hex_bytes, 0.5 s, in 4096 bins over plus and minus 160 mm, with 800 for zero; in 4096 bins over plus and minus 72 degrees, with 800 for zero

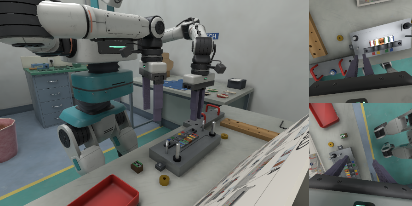R -8 207 524, 0 100 0, -35 0 94, 96. L 164 255 596, 0 100 1, -78 1 -63, 18. Base. Camera 344, 0 32 95, 100 -1 0

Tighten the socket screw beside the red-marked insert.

83E89C7768038095BB407889944960800801784DCC800800800
